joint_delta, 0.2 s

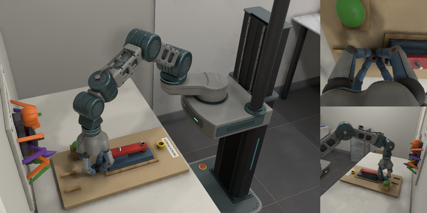R joints 21 -53 46 69 0 65 -105, 627 204 42, 0 0 -100, -74 67 0, 25, tips 0 -22 157, 22 0 157, 0 23 157, -22 0 157. Torso joints 583. Base. Camera 783 1047 939, -34 -72 -60, -92 40 3

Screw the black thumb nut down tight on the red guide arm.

R501499495502500502501485t500510496i484500492m500485492r516500492
